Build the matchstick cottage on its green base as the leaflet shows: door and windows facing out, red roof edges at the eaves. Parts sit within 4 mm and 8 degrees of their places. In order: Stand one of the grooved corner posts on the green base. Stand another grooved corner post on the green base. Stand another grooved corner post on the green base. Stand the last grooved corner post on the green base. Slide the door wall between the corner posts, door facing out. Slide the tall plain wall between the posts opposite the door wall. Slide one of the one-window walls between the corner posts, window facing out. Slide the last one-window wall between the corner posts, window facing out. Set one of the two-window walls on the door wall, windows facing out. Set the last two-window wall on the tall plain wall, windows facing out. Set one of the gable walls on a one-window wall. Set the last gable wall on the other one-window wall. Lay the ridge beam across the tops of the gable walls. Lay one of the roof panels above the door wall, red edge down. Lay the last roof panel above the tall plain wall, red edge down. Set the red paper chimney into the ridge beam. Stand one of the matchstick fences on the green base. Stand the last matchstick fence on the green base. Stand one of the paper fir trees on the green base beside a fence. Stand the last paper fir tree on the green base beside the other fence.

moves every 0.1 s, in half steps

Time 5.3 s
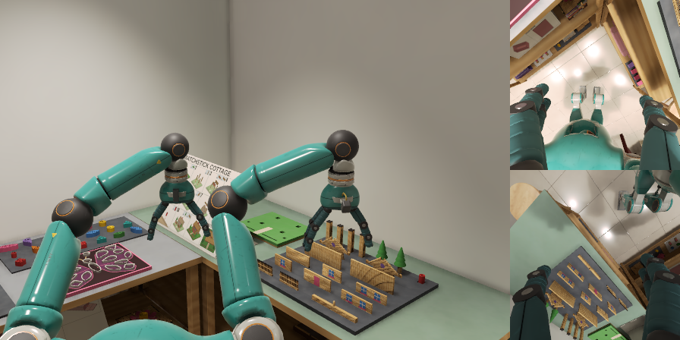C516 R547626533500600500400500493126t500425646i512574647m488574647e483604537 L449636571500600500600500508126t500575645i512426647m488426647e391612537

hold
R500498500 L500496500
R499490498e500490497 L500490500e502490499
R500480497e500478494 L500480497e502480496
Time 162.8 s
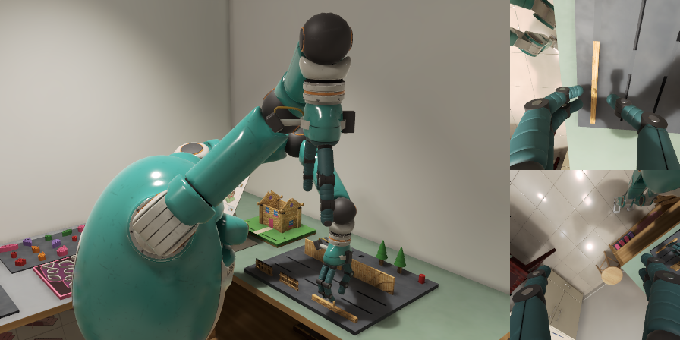C516 R523564439500600500500500600126t500425646i512574647m488574647e514542503 L553679568496600497577505564034t500526645i512475647m488475647e531589633

hold
hold
L497520500t500496500i500505500m500505500
L496538498497500500500
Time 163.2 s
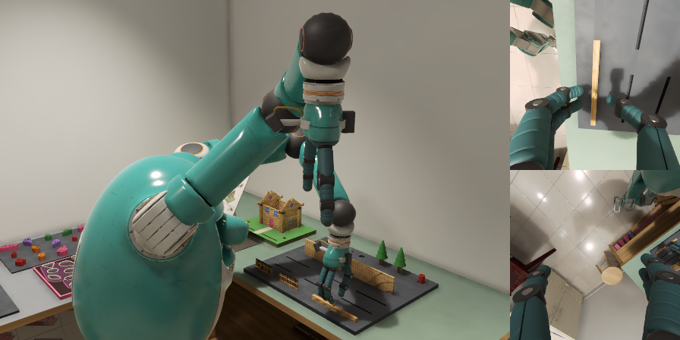C516 R523564439500600500500500600126t500425646i512574647m488574647e514542503 L553682568496600497577505564030t500524645i512477647m488477647e531590633

L497546497t500496500i500505500m500505500
L499538499t500496500i500505500m500505500
L499522499t500496500i500505500m500505500
Lt500496500i500505500m500505500
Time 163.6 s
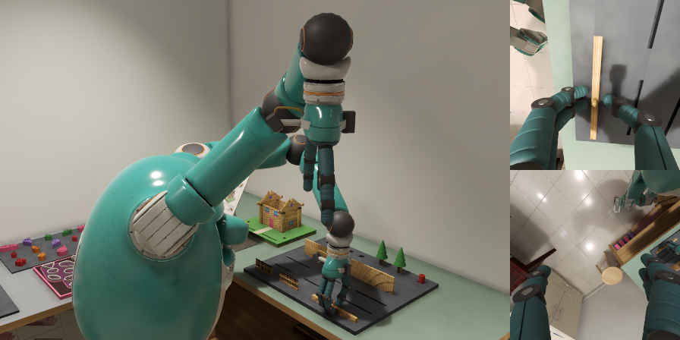C516 R524564439500600500500500600126t500425646i512574647m488574647e514542503 L553688567496600496577506564021t500520645i512482647m488482647e532595632

Lt500496500i500505500m500505500
Lt500496500i500505500m500505500
Lt500496500i500505500m500505500
Lt500496500i500505500m500505500
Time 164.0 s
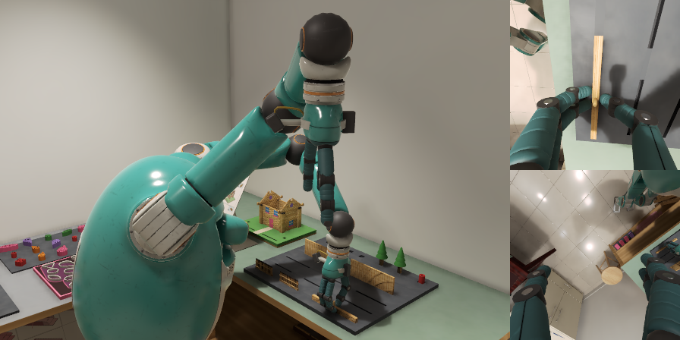C516 R524564439500600500500500600126t500425646i512574647m488574647e514542503 L553688567496600496577506564010t500515645i512488647m488488647e532595632

Lt500496500i500505500m500506500
Lt500498501i500501500m500506500
Lt500498499i500503499m500502499
Lt500493497i500506497m500505497
Lt500488494i500510495m500509495
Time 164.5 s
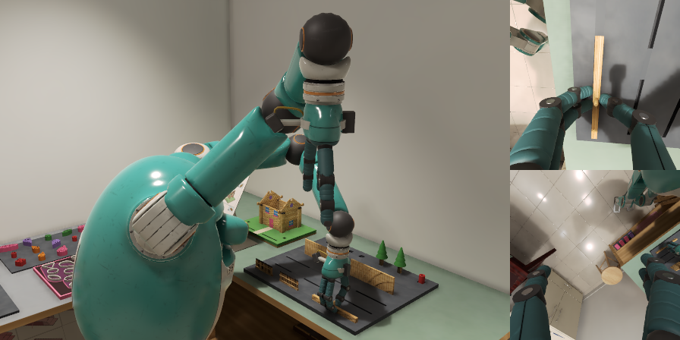C516 R523564439500600500500500600126t500425646i512574647m488574647e514542503 L553688567496600496577506564006t500514645i512490647m488490647e532594632

L500492500t500487494m500510495
L500482500i500510496
L500474500
L498472504
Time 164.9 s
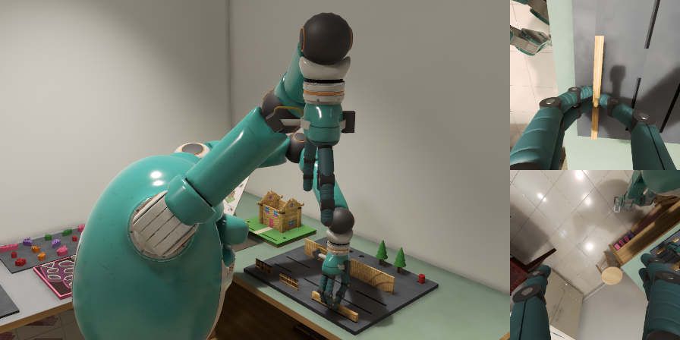C516 R523564439500600500500500600126t500425646i512574647m488574647e514542503 L553685567496600495577506564005t500513645i512491646m488491646e531593632

L495466518
L493460537
L487460565
L482464589e456464575
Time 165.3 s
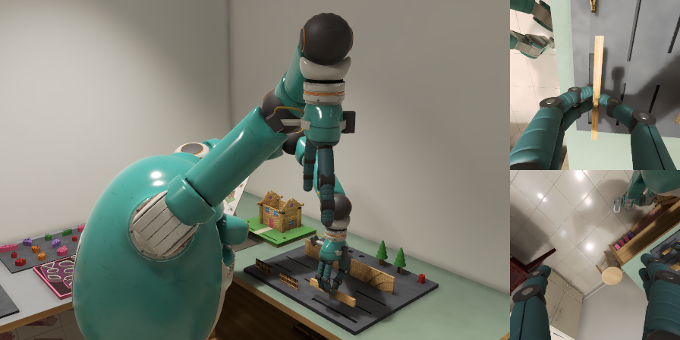C516 R524564439500600500500500600126t500425646i512574647m488574647e514542503 L551677575497600496577506564005t500513645i512491646m488491646e527587641

L479468606e443466585
L477472615e433472586
L476476617501500501500
L476476617
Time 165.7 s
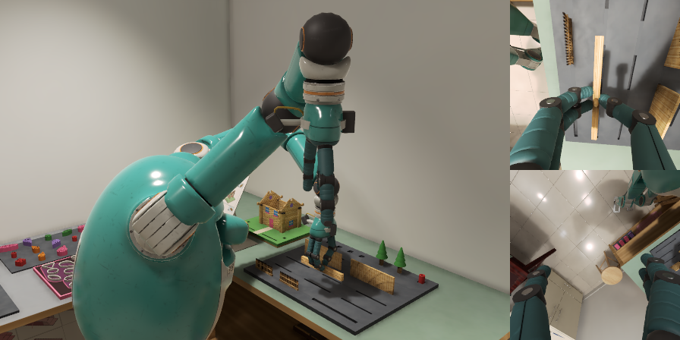C516 R523564439500600500500500600126t500425646i512574647m488574647e514541503 L547671599497600495577505564005t500513645i512491646m488491646e513581659

L476476617
L476476617
L477474618
L477474615
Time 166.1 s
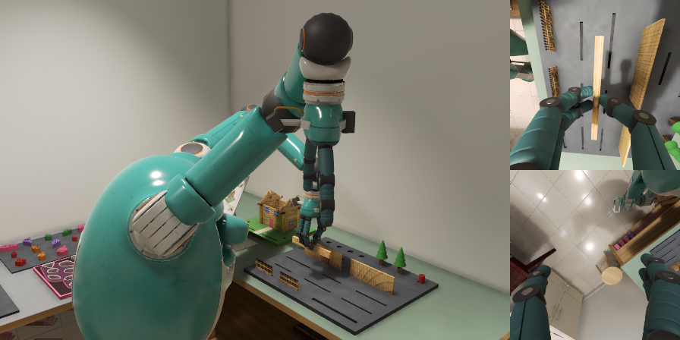C516 R523564439500600500500500600126t500425646i512574647m488574647e514542503 L542666624497600496577505564005t500513645i512491646m488491646e493578674

L477474615
L476476617
L476476617501498501500
L477474615
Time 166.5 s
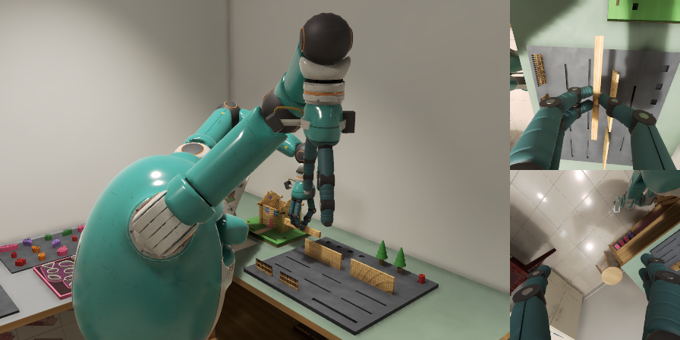C516 R523564439500600500500500600126t500425646i512574647m488574647e514542503 L536660649496600496577506564005t500513645i512491646m488491646e474577681

L477474615
L477476618
L477476615
L477474615
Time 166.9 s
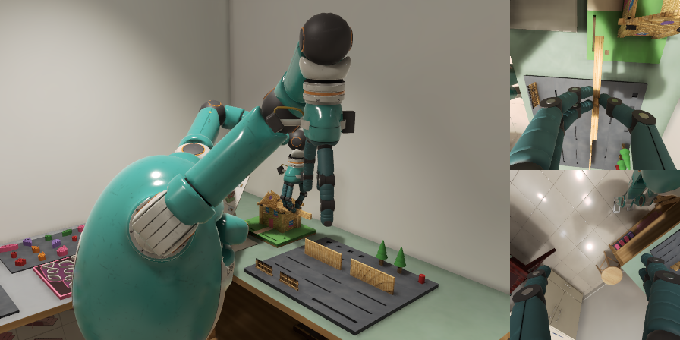C516 R523564439500600500500500600126t500425646i512574647m488574647e514542503 L532655674496600496576506564005t500513645i512491646m488491646e462577683

L477474615
L477476615
L477476615
L477478613
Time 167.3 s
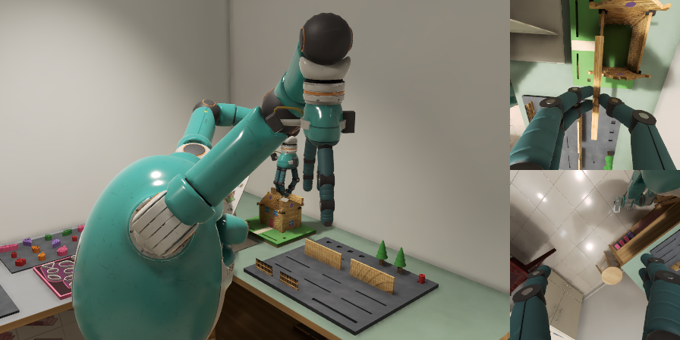C516 R523564439500600500500500600126t500425646i512574647m488574647e514542503 L527649699496600496576506564005t500513645i512491646m488491646e458576683

L479488603
L484502584
L489516555
L495526527
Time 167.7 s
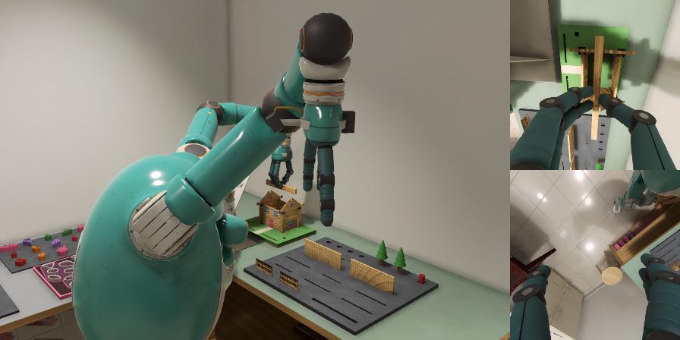C516 R524564439500600500500500600126t500425646i512574647m488574647e514542503 L523649717496600496576506564005t500513645i512491646m488491646e461578683

L498518510
hold
L501500499
hold
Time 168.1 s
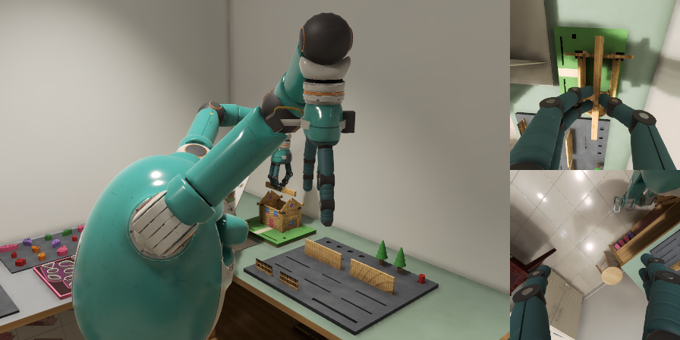C516 R523564439500600500500500600126t500425646i512574647m488574647e514542503 L523652718496600496576505564005t500513645i512491646m488491646e462578684

hold
hold
L500502500
L499508501499500501500
L499512501500500503500
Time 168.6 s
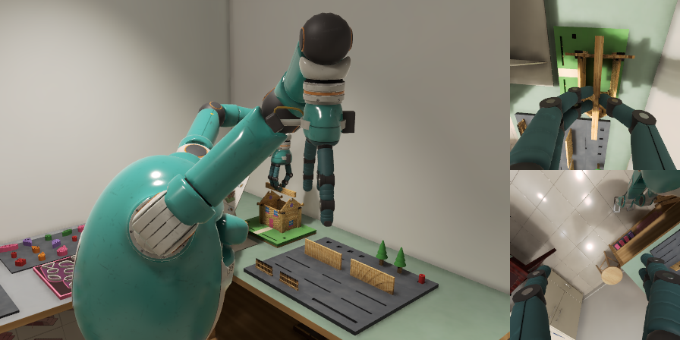C516 R523564439500600500500500600126t500425646i512574647m488574647e514542503 L523653718495600496576506564005t500513645i512491646m488491646e462578684

L501510501
L500506500
L500506500
L500506500
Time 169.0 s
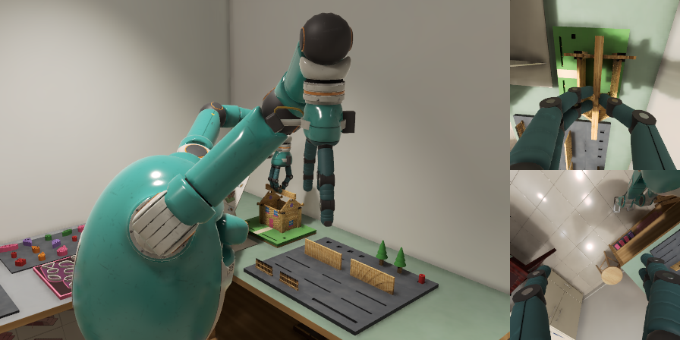C516 R523564439500600500500500600126t500425646i512574647m488574647e514542503 L523654718495600496576506564005t500513645i512491646m488491646e463578684

L500508500
L500508500
L500508500
L500508500
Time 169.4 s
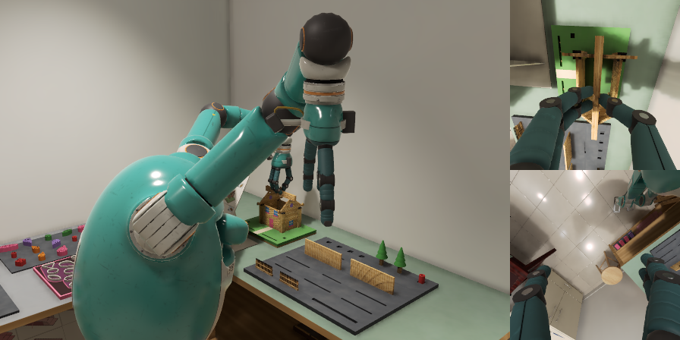C516 R524564439500600500500500600126t500425646i512574647m488574647e514542503 L523656718495600496576506564005t500513645i512491646m488491646e463579684

L500508500
L500508500
hold
L500502500
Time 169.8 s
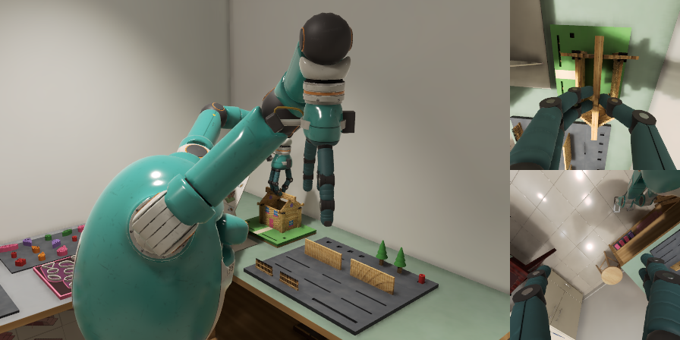C516 R523564439500600500500500600126t500425646i512574647m488574647e514542503 L523657718495600496576506564005t500513645i512491646m488491646e464579684

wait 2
Lt500494497i500505498m500505498
Lt500501500i500501500m500501500
Lt500502500i500498500m500499500
Lt500502500i500497500m500497500
L500502500t500503500i500496500m500496500
Lt500508500i500490500m500489500
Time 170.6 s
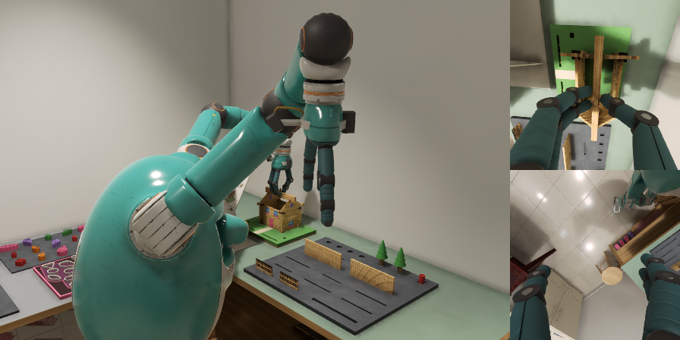C516 R524564439500600500500500600126t500425646i512574647m488574647e514542503 L523657718495600496576506564012t500517645i512487647m488488646e464579684

Lt500509500i500489500m500489500
Lt500506500
hold
Lm500498500
Lt500500501
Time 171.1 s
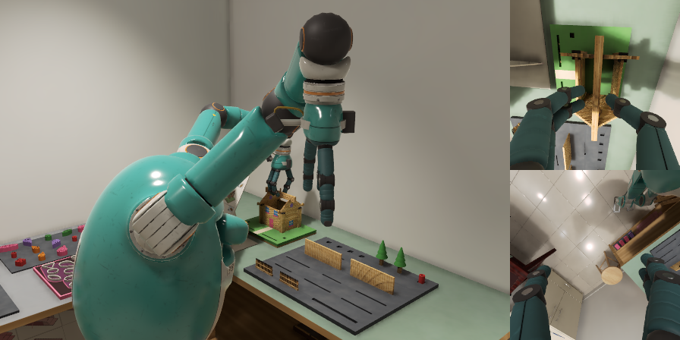C516 R524564439500600500500500600126t500425646i512574647m488574647e514542503 L523657718495600496576506564029t500524645i512477647m488478647e464579684

hold
L500490500
L501476501
L506460492
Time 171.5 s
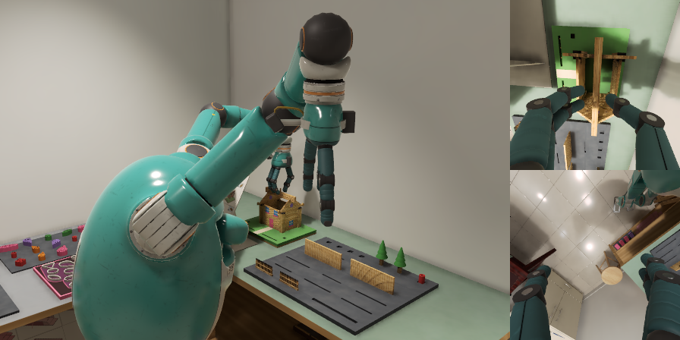C516 R523564439500600500500500600126t500425646i512574647m488574647e514542503 L523654718495600497576506564029t500524646i512477647m488477647e463579684

L513448476
L523458448
L535484415
L542508394
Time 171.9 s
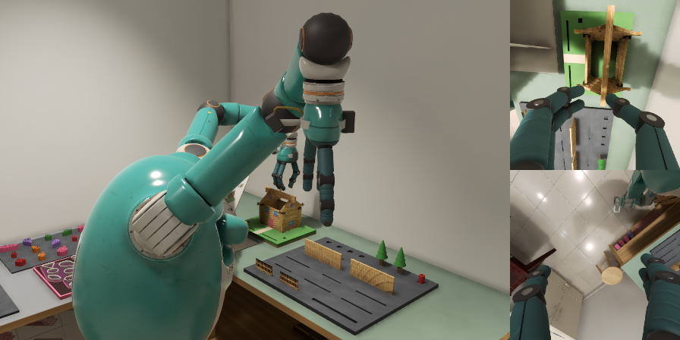C516 R523564439500600500500500600126t500425646i512574647m488574647e514542503 L529648705495600497576506564029t500524646i512477647m488477647e461577683

L544522387
L544526387
L544526387
L544528389
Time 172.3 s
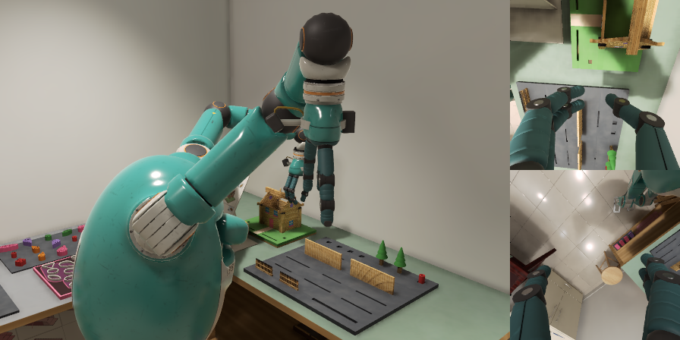C516 R523564439500600500500500600126t500425646i512574647m488574647e514542503 L538653680495600497576506564029t500524646i512477647m488477647e467578683

L542530388499500499500
Re500498500 L542534391e557506487
L541540392e567506483
L536548408
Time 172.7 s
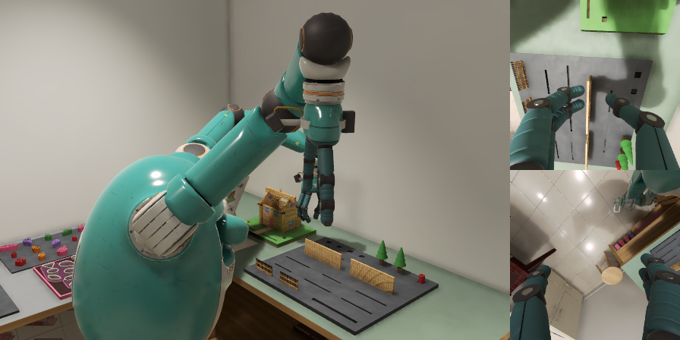C516 R524564439500600500500500600126t500425646i512574647m488574647e514541503 L547661657495600496577506564029t500524646i512477647m488477647e479580680

L526558426
L517556451
L508546476
L502532493
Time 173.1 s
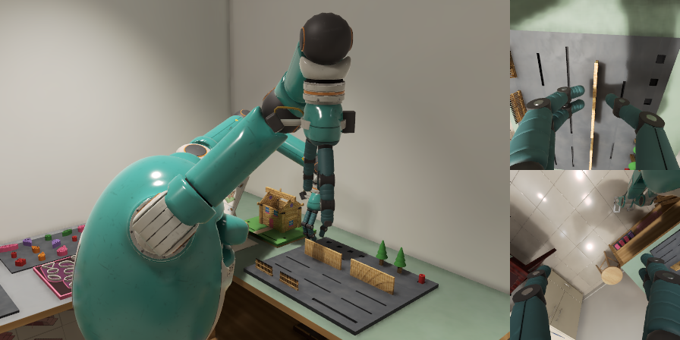C516 R524564439500600500500500600126t500425646i512574647m488574647e514541503 L550672648495600496576506564029t500524646i512477647m488477647e489584678

hold
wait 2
L500500500
L500502500t500495500i500504500m500504500
L499514499501502499500t500494500i500505500m500505500
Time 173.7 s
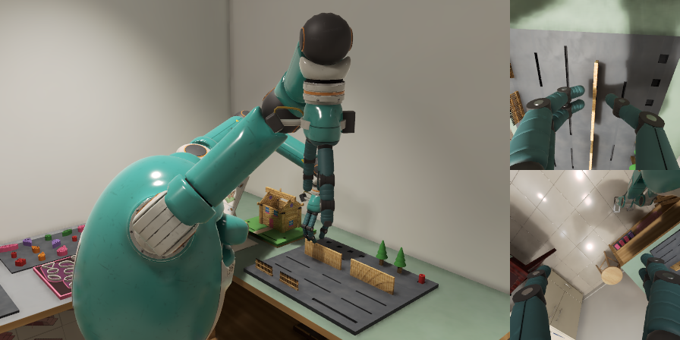C516 R523564439500600500500500600126t500425646i512574647m488574647e514542503 L550673648495600496576506564028t500523646i512478647m488478647e490585678

L497528497t500494500i500505500m500505500
L497532497499502499500t500494500i500505500m500505500
L500528500t500494500i500505500m500505500
L500518500t500494500i500505500m500505500
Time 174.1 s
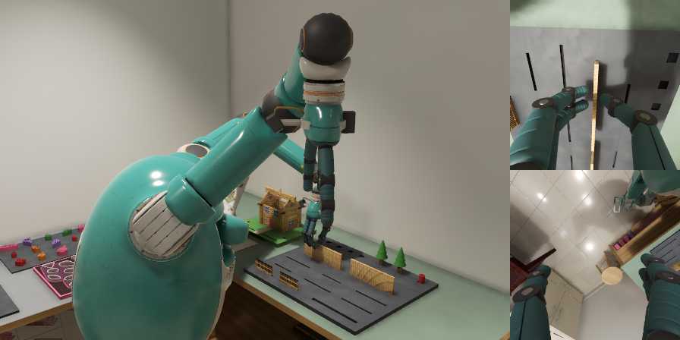C516 R524564439500600500500500600126t500425646i512574647m488574647e514542503 L550679648496600496577505563014t500515646i512484647m488484647e491587678

Lt500494500i500505500m500505500
Lt500494500i500505500m500505500
Lt500494500i500505500m500505500
Lt500495500i500505500m500505500
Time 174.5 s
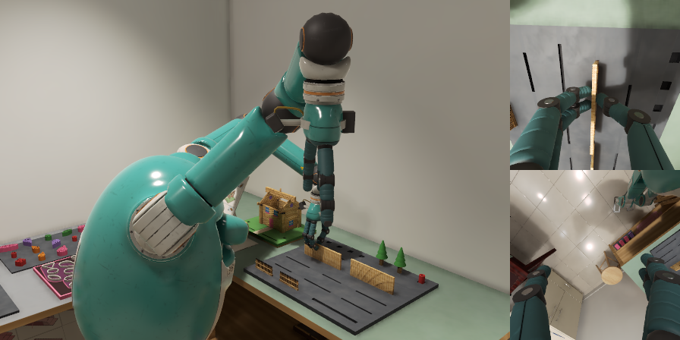C516 R523564439500600500500500600126t500425646i512574647m488574647e514541503 L550680647497600496577505563003t500509646i512488647m488489647e491587677

Lt500497498i500502499m500502499
Lt500492496i500505497m500505497
Lt500488494i500509496m500509496
Lt500487493i500510496m500510496
Lt500487493i500510496
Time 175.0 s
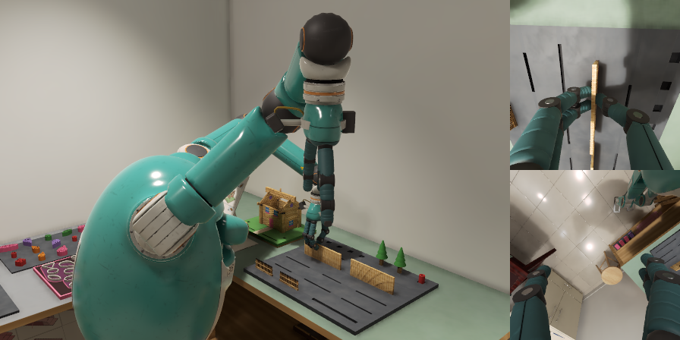C516 R524564439500600500500500600126t500425646i512574647m488574647e514542503 L550680647497600496577505563000t500507646i512490646m488490646e491587677

hold
Lt500488494m500510496
L500498500
L500490500
L499480499
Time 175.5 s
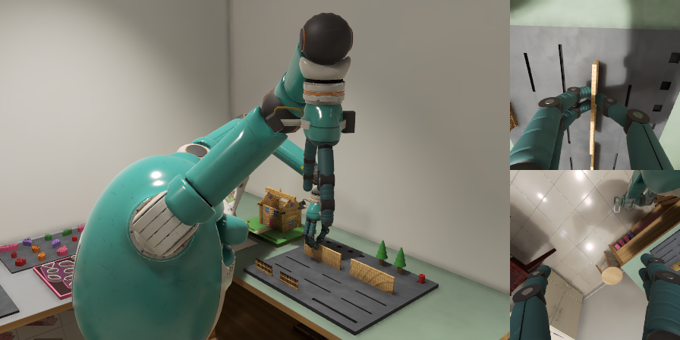C516 R524564439500600500500500600126t500425646i512574647m488574647e514542503 L550679648496600496577505563000t500507645i512490646m488490646e491587678

L499476499
L499474501
L491466508
L480458519499500501500
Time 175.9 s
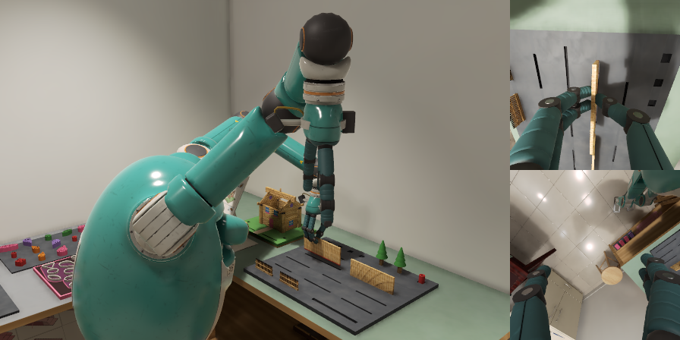C516 R524564439500600500500500600126t500425646i512574647m488574647e514542503 L549673648497600496577505563000t500507645i512490646m488490646e488584678

L459450536497500506500
L443446554494500508500
L432448568491500508500
L427452575491500508500
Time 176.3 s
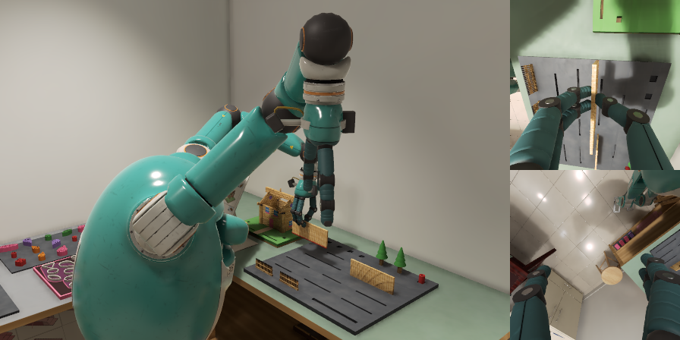C516 R524564439500600500500500600126t500425646i512574647m488574647e514541503 L538662659492599492577511563000t500507645i512490646m488490646e474580682

L427456580491498511500
L433458586491498511500
L440460593491500511500
L445464599491500511500
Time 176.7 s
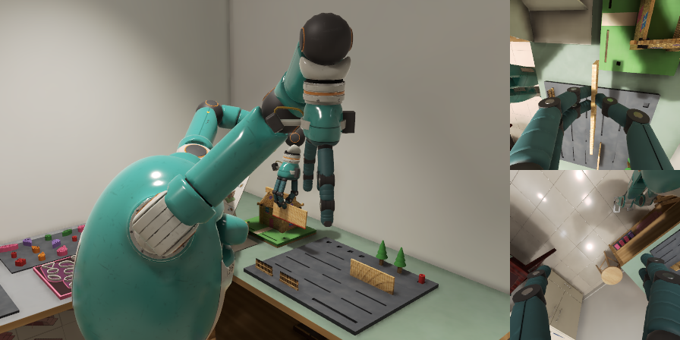C516 R523564439500600500500500600126t500425646i512574647m488574647e514542503 L523652677485598486575520562000t500507645i512490646m488490646e459577683

L453472605490500510500
L463478609490500510500
L472482612493500510500
L477486610493500510500
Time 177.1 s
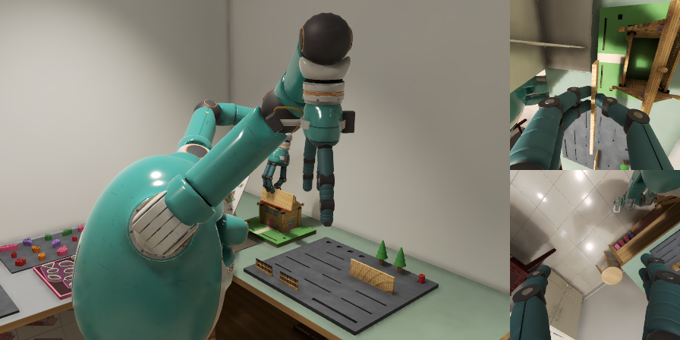C516 R523564439500600500500500600126t500425646i512574647m488574647e514542503 L515647700479595478573530561000t500507645i512490646m488490646e460577683

L481498599496500507500
L485510580497500506500
L492520552
L497526525e526510498
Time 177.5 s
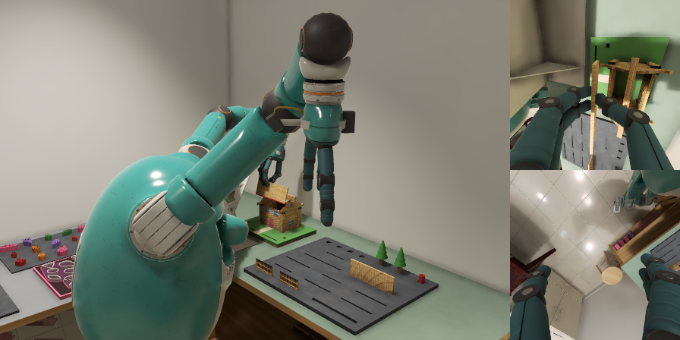C516 R524564439500600500500500600126t500425646i512574647m488574647e514542503 L511648717475593475572535560000t500507645i512490646m488490646e470582683

L498520510e511500497
hold
hold
hold
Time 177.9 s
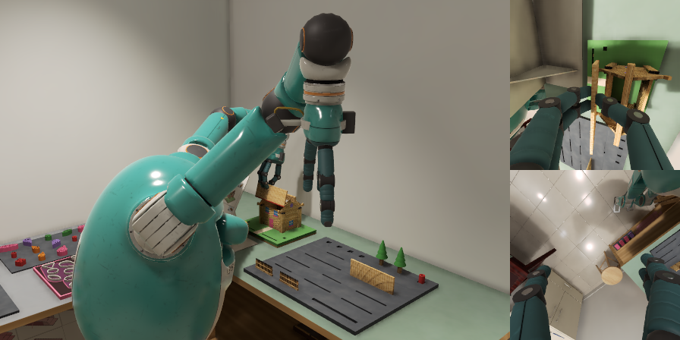C516 R524564439500600500500500600126t500425646i512574647m488574647e514541503 L511651718475594475572535560000t500507645i512490646m488490646e471582683

hold
L503504500
L504508502
L504510502
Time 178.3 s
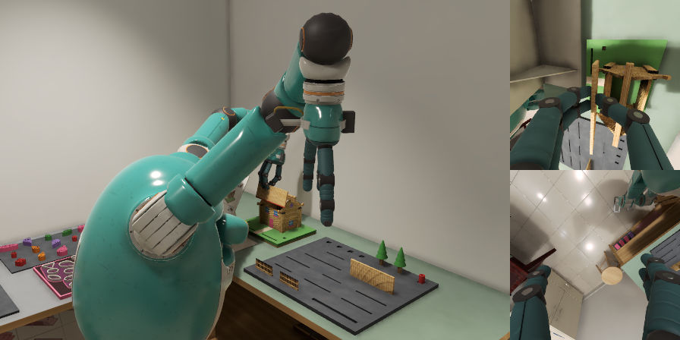C516 R523564439500600500500500600126t500425646i512574647m488574647e514541503 L511652718475594476572535560000t500507645i512490646m488490646e472582683

L503508500
L500506500
L499506499
L499506499
